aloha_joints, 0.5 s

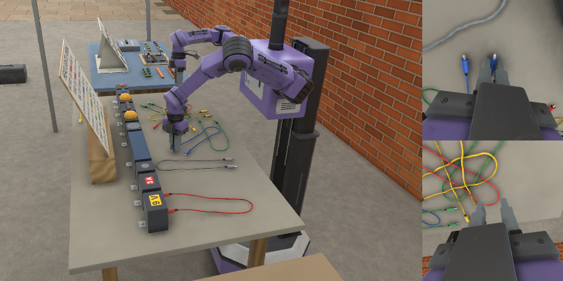R joints 136 87 51 129 -46 -115 77, 382 -340 945, 0 0 -100, 3 -100 0, 30. L joints 124 10 36 99 -39 -53 114, 483 83 825, 0 0 -100, 69 -72 0, 11. Torso joints 700. Base. Camera 744 1380 1569, -27 -84 -47, -96 28 5
[2.157, 0.180, 0.625, 1.736, -0.673, -0.925, 1.993, 0.12, 2.365, 1.527, 0.893, 2.244, -0.811, -2.006, 1.343, 0.32, 0.700, 0.000, 0.000, 0.000]

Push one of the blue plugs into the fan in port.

[2.083, 0.123, 0.829, 1.480, -0.570, -1.227, 1.649, 0.00, 2.366, 1.526, 0.893, 2.241, -0.808, -2.007, 1.342, 0.32, 0.699, 0.000, 0.000, 0.000]
